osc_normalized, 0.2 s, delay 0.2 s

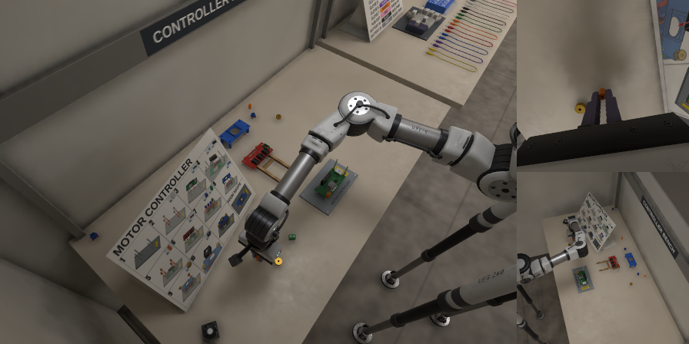R 622 413 37, 1 1 -100, 100 7 1, 11. Base. Camera 460 652 900, 33 -45 -83, -78 -62 2

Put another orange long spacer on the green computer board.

[-0.003, -0.241, 0.099, -0.005, 0.007, 0.221, 0.99, 0.000, 0.000, 0.000]
